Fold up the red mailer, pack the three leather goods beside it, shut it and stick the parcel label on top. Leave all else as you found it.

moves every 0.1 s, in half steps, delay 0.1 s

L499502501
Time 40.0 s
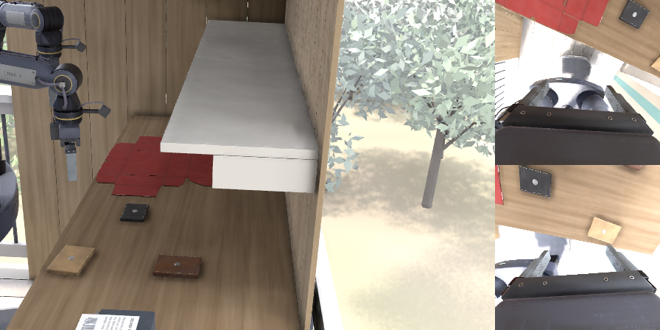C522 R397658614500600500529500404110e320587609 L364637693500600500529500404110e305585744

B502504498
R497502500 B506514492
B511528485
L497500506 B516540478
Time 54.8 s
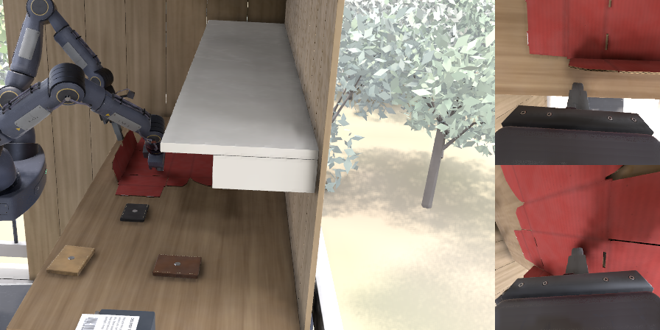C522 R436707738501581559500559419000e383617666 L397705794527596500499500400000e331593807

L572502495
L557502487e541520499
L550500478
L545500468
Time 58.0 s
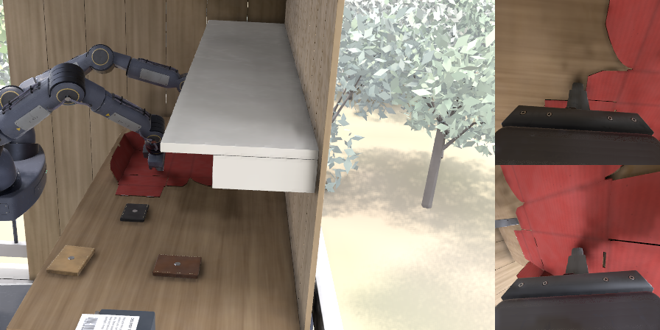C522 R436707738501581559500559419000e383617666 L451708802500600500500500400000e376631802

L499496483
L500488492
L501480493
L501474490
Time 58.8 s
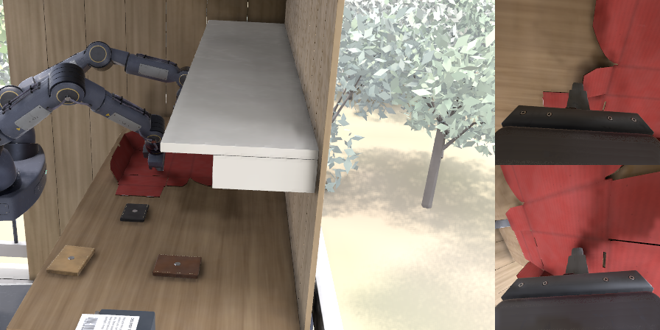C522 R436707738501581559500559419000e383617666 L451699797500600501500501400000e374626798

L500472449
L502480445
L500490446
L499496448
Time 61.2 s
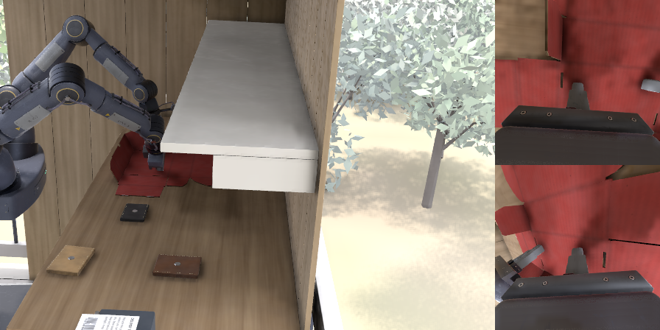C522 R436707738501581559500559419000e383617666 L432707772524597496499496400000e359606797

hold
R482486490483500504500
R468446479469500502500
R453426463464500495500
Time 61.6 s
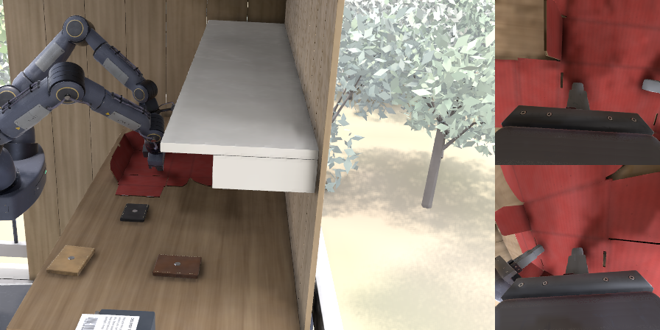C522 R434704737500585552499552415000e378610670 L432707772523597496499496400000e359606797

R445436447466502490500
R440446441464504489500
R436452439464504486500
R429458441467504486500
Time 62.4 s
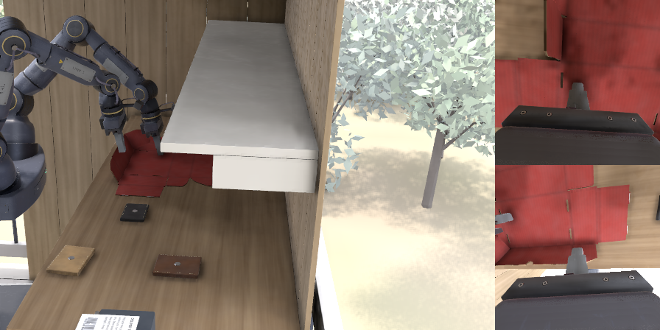C522 R403684715519598507500507400000e339586668 L432707772524597496499496400000e359606797

R409538485489502488500
R439566490494500492500
R479588497497500494500
R533580500e562514556
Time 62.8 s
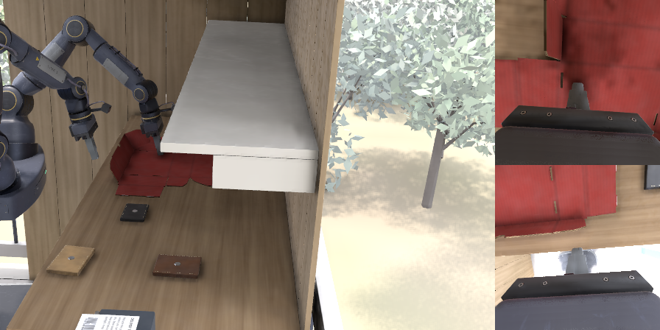C522 R387695712527596500500500400000e337585670 L432707772524597496499496400000e359606797

R574556502
R589530500
R588510501
R574500505504500498500
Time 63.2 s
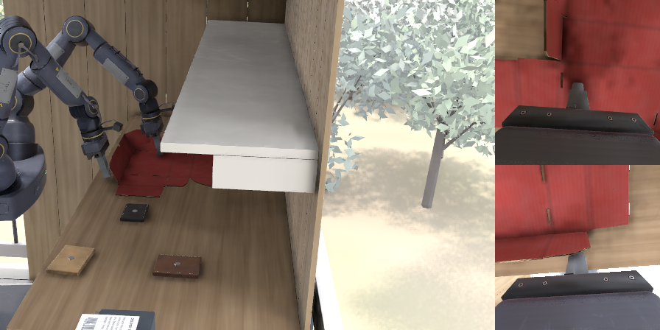C522 R402705712527596499499499400000e351590677 L432707772523597496499496400000e359606797

R559502513508498500500
R551502522508498500500
R544502532507500498500
R536502544506500500500
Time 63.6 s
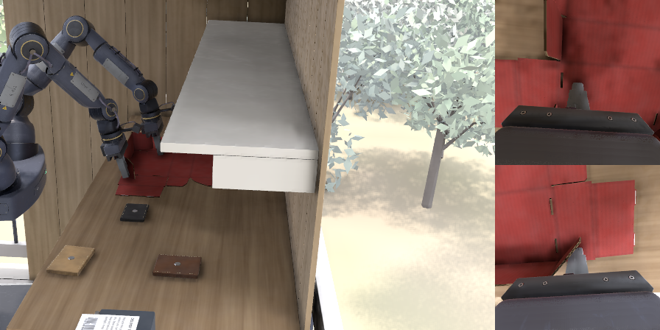C522 R414705716528596504500505400000e358593678 L432707772524597496499496400000e359606797

R525502550507498501500
R511502553508498500500
R500502554508498500500
R486502552508500500500
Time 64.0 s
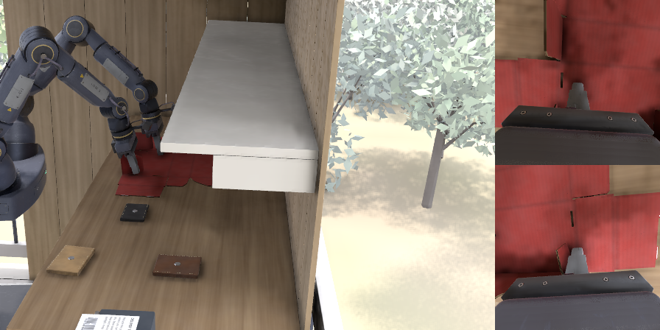C522 R419705727527596510501510401000e361596682 L432707772523597496499496400000e359606797

R475502548508500500500
R465502539508498500500
R469502528507498501500
R519498512502500507500
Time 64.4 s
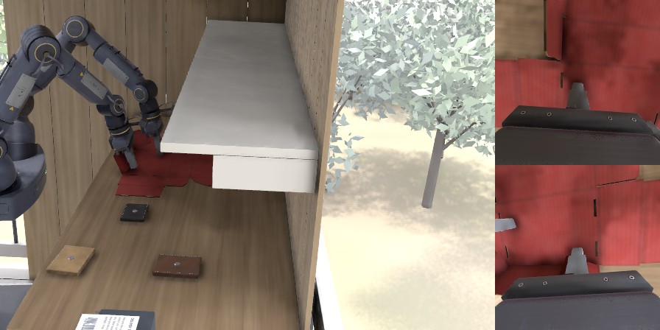C522 R413705736528595516502516401000e359595685 L432707772524597496499496400000e359606797

R575496495495500514500
R600496482492500517500
R602494474494498519500
R587496455494498516500
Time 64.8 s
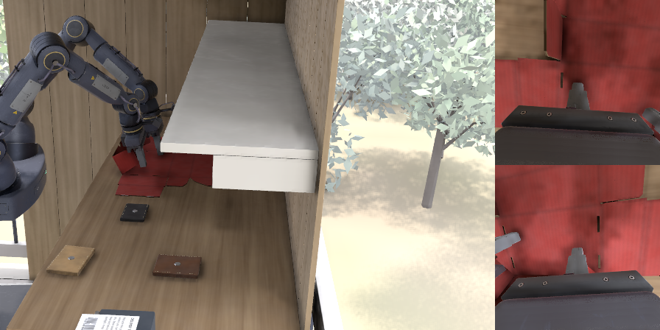C522 R428703735518598513500513401000e372604683 L432707772523597496499496400000e359606797

R574500430491500513500
R560500416489500512500
R552500410489500512500
R551500405489500512500
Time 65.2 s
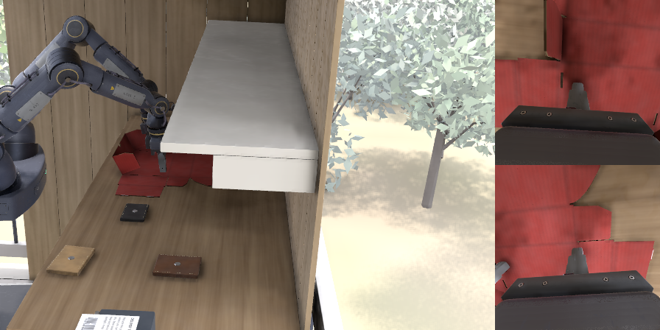C522 R443702719507600506500506400000e380612678 L432707772523597496499496400000e359606797

R545502411488500511500
R527502446492502506500
R510502482
R501502499500500500500
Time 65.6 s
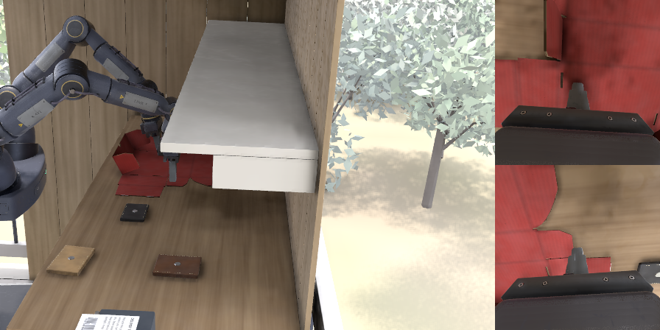C522 R451702704500600500499500400000e383617676 L432707772523597496499496400000e359606797

hold
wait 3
R501502501
R501504501
R501504501
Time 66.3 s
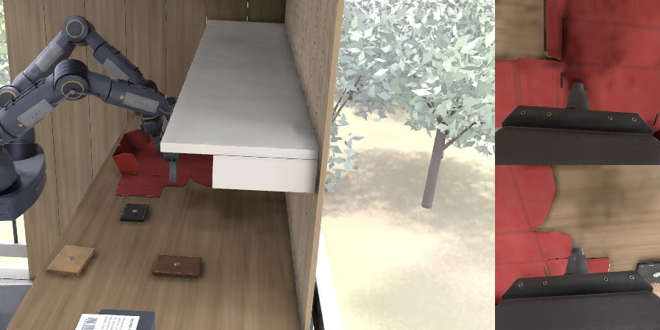C522 R451702704500600500500500400000e383617676 L432707772523597496499496400000e359606797

hold
hold
R500520500
R500536500
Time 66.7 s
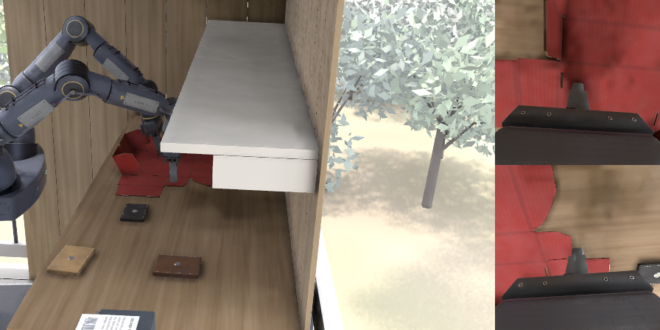C522 R451704704500600500500500400000e384617676 L432707772523597496499496400000e359606797

R500532500
R501518501
R501510511
R501504520
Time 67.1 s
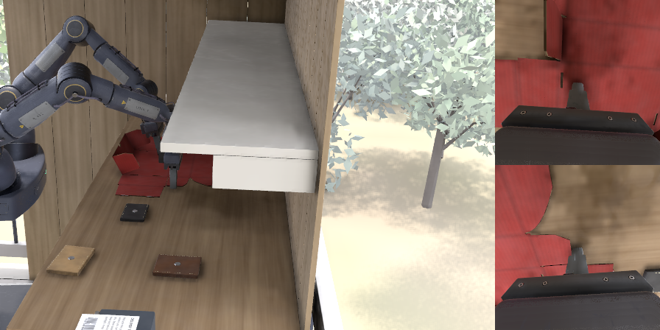C522 R451708704500600500499500400000e385619677 L432707772523597496499496400000e359606797

R501496517
R501488517
R499478518
R498472520
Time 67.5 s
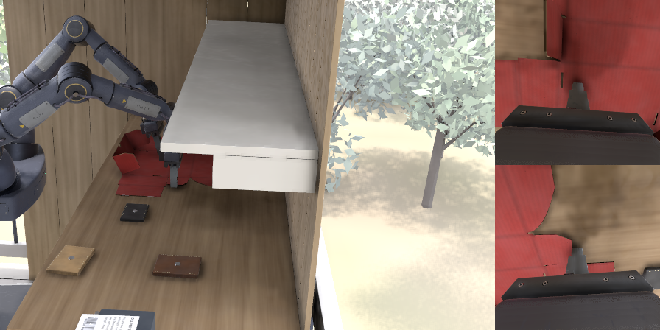C522 R451706705500600499499499400000e385618678 L432707772523597497499497400000e359606797

R498466526
R499462534
R499464543
R498468550
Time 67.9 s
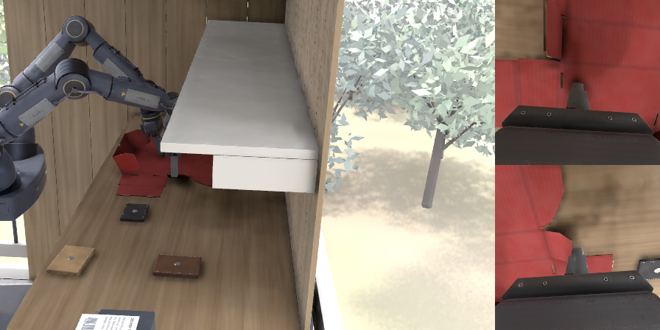C522 R451697709500600499499499400000e383616680 L432707772524597497499497400000e359606797

R497476557507498501500
R499486558511498499500
R500496559513500501500 L499534501500500503500
R501498552513500501500e507512504
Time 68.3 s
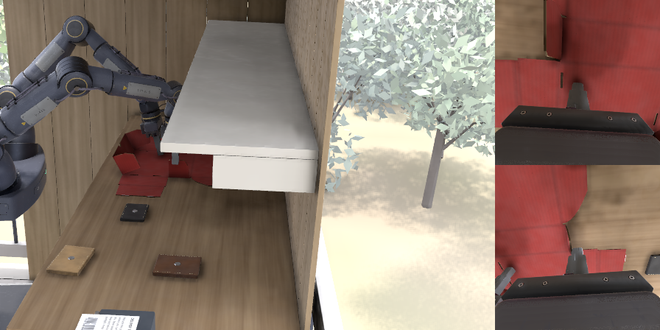C522 R451692721500600505499505400000e383617684 L432707772523597496499496400000e359606797

R500508551514500499500
R501518547514500499500
R501526544513500501500
R502534540513500501500
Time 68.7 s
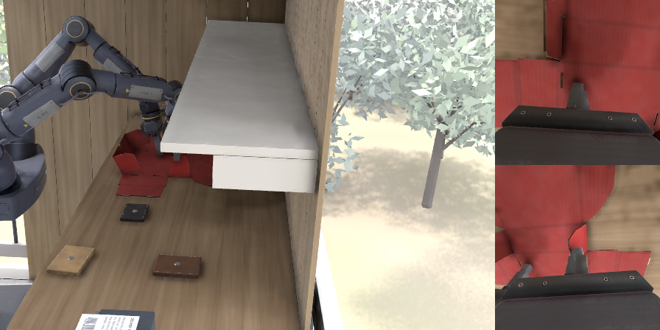C522 R451696731500599514500514401000e385620685 L432707772523597496499497400000e359606797

R500538533511500499500
R500544527508500500500
R499542518
R503536511
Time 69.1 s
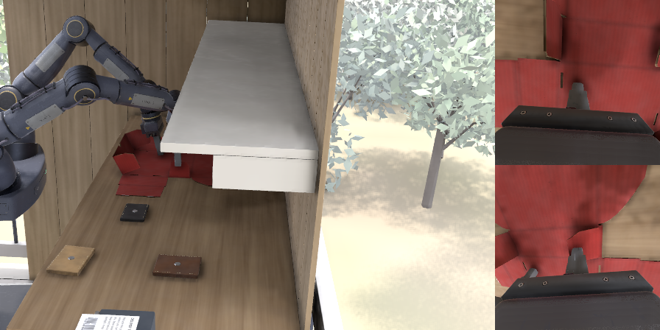C522 R451704737500598521500521402000e388624686 L432707772523597496499497400000e359606797

R528504499493502493500
R556472486485502484500
R568466475482502481500
R565474464481502483500
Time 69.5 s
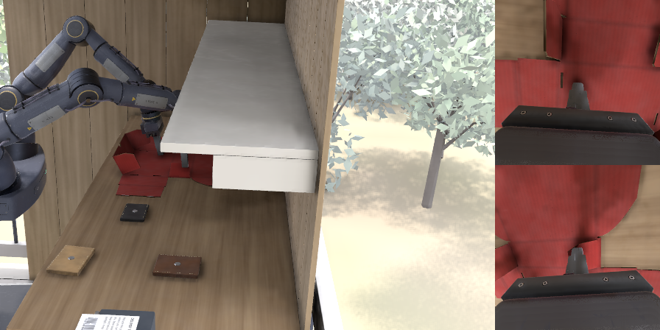C522 R461700734509599512500512401000e389627691 L432707772523597496499497400000e359606797

R537490447481502485500
R505498437482500490500
R482484460491500492500
R464466489497500492500
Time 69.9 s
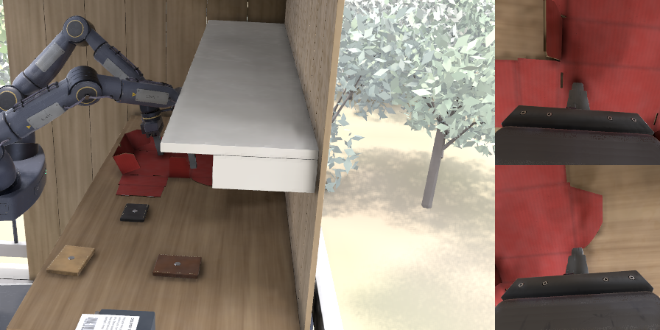C522 R464698724518598500500500400000e386621689 L432707772523597497499497400000e359606797

R442454504499500489500
R421456504499500489500
R404476502499500489500
R395502502498500490500 L500534500
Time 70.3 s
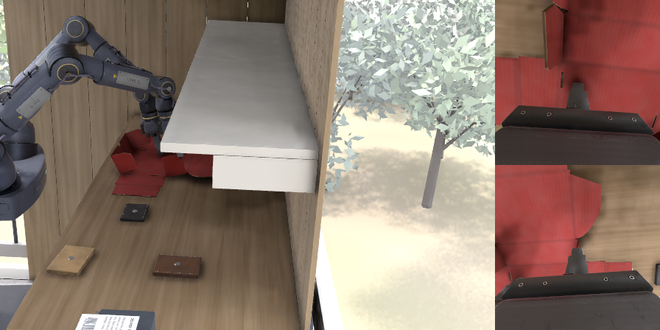C522 R450687724529596500500500400000e371604684 L432707772523597497499497400000e359606797

R405524500498500493500
R426542498498500496500
R449546497
R467542497499500501500
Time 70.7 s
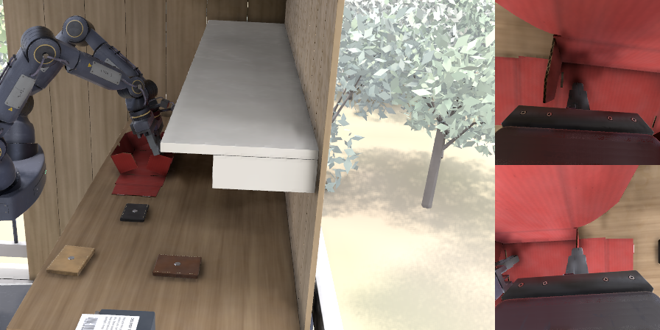C522 R433690725535594500500500400000e360595683 L432707772523597497499497400000e359606797

R487532496
hold
hold
hold
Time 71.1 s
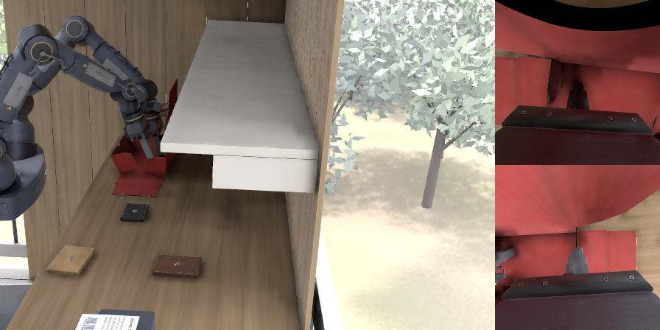C522 R430691725535594500500500400000e359595683 L432707772524597497499497400000e359606797

L492512485488504508500
L484490472478506512500
L478472464474508514500
L476458467475508513500
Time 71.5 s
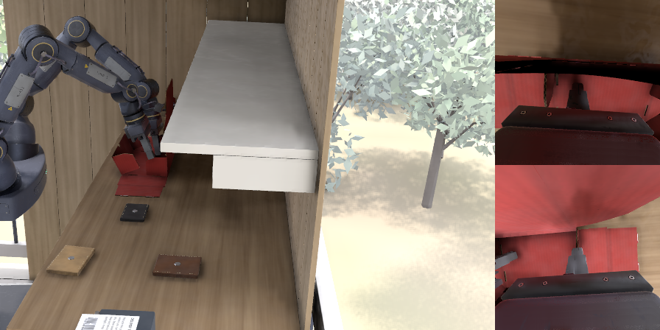C522 R431692725535594500500500400000e359595683 L429704767516597483496484401000e358607802

L456468477475506515500
L438482485477504517500
L432490489477504517500
L432494489478504518500
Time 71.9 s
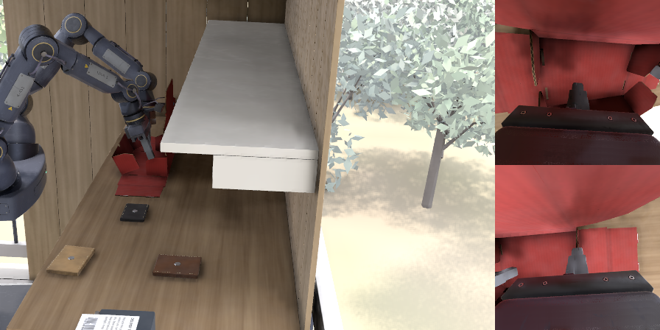C522 R431692725535594500500500400000e359595683 L417699763504594466495466406000e352606810

L460512493486502512500
L491530498
L527536497
L554532497
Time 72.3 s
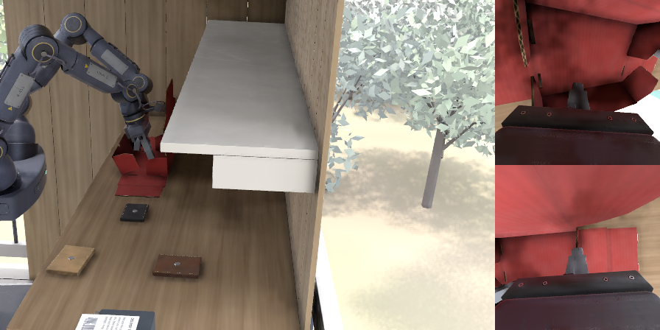C522 R431692725535594500500500400000e359595683 L415703763498592460496460408000e354609812

L565524497
L562522497
L537518498
R500516497 L508516500
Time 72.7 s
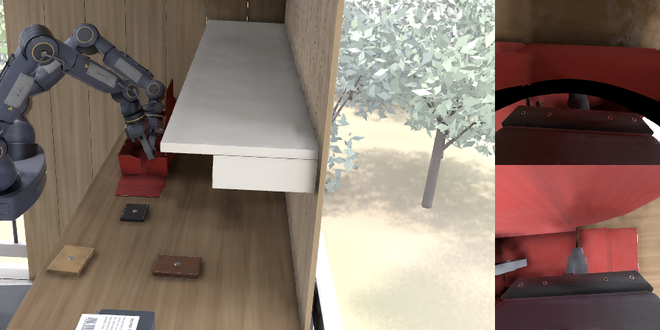C522 R431692725535594500500500400000e359595683 L426706762498592461496461408000e363616809

L496526499
L493534499
L493536499
hold
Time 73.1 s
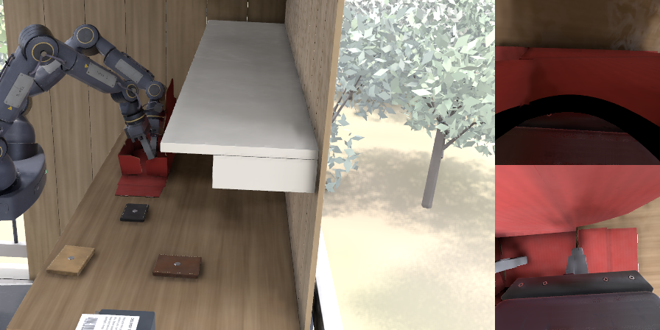C522 R431692725536593500500500400000e360595683 L427707762499593462496462408000e363616809

hold
R483490477499502507500
R467470454499502510500
R473484432501500514500
R485518416500500521500
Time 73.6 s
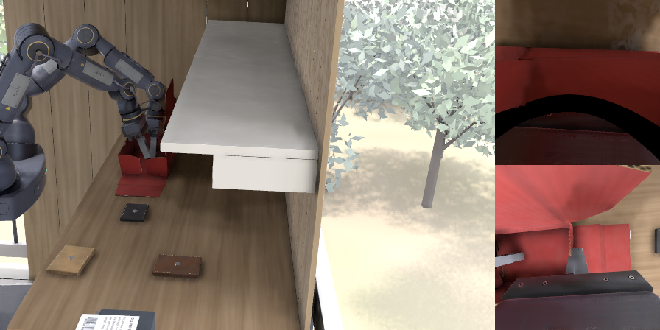C522 R426688718531595500499500400000e355592675 L427707762499593462496462407000e363616808

R493536407498500526500
R491538408498500526500
R491538406500502524500
R493542410500502524500
